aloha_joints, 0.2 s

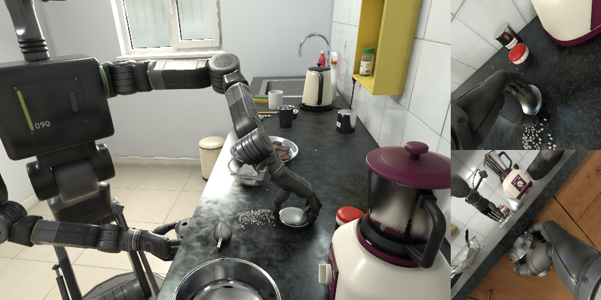R joints 11 1 -57 75 -137 -8 -126, 364 220 854, 3 100 -9, 100 -3 0, 68, tips 15 5 124, 20 88 125, 4 89 125, -13 89 121, -28 89 109. L joints 93 49 -118 77 -122 62 -86, 571 427 926, -2 -1 -100, -65 -76 2, 72, tips 14 -2 124, 22 -89 125, 4 -89 125, -13 -82 121, -28 -84 109. Torso joints 369. Camera 980 -40 1410, -76 50 -42, 57 82 -6
[1.619, 0.857, -2.062, 1.348, -2.131, 1.085, -1.504, 0.75, 0.014, -0.002, 0.124, 0.022, -0.089, 0.125, 0.004, -0.089, 0.125, -0.013, -0.082, 0.121, -0.028, -0.084, 0.109, 0.186, 0.019, -1.001, 1.307, -2.387, -0.133, -2.204, 0.71, 0.015, 0.005, 0.124, 0.020, 0.088, 0.125, 0.004, 0.089, 0.125, -0.013, 0.089, 0.121, -0.028, 0.089, 0.109, 0.369]

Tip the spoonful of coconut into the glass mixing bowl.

[1.642, 0.910, -2.072, 1.535, -2.195, 1.163, -1.385, 0.59, 0.016, -0.034, 0.122, 0.021, -0.071, 0.124, 0.004, -0.080, 0.125, -0.013, -0.079, 0.121, -0.028, -0.084, 0.109, 0.186, 0.019, -1.000, 1.307, -2.387, -0.132, -2.204, 0.55, 0.016, 0.027, 0.123, 0.020, 0.076, 0.125, 0.004, 0.083, 0.124, -0.012, 0.085, 0.121, -0.028, 0.090, 0.109, 0.369]
